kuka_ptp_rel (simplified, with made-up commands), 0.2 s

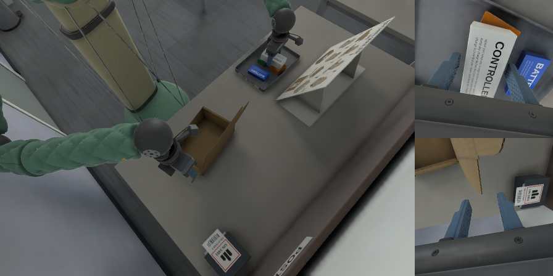R joints 30 45 -37 108 45 -90 -53, 753 -318 273, 25 1 -97, 97 2 25, 40. L joints 32 50 -59 93 54 -75 36, 687 369 53, 0 0 -100, -3 -100 0, 69. Torso joints 925. Base. Camera 941 -374 929, -29 25 -93, 80 59 -9

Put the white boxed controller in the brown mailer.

L: PTP_REL {A1 0.02, A2 -0.11, A3 -0.02, A4 -0.16, A5 0.05, A6 -0.01, A7 -0.07}
L: GRIP(64.5)
